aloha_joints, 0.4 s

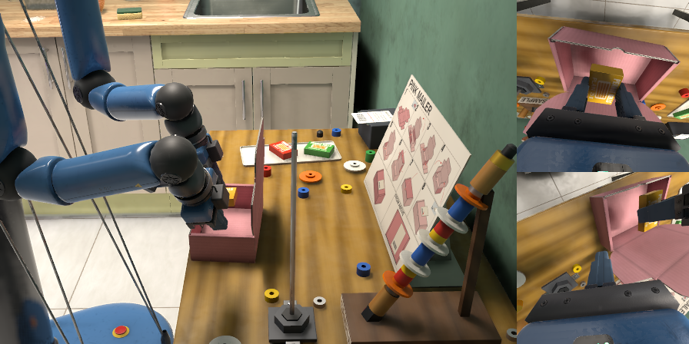R joints 10 -5 113 32 -99 1, 439 -165 141, 21 49 -85, 0 87 50, 0. L joints -41 -2 109 -13 -91 37, 411 -7 111, 33 0 -94, 2 100 1, 48. Torso joints 687. Base. Camera 600 -1089 753, -8 88 -48, 100 8 -2
[-0.713, -0.036, 1.895, -0.220, -1.595, 0.654, 0.51, 0.181, -0.090, 1.978, 0.550, -1.724, 0.012, 0.00, 0.687, 0.000, 0.000, 0.000]

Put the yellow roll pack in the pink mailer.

[-0.695, 0.061, 1.564, -0.169, -1.421, 0.693, 0.48, 0.182, -0.092, 1.980, 0.551, -1.723, 0.011, 0.00, 0.687, 0.000, 0.000, 0.000]
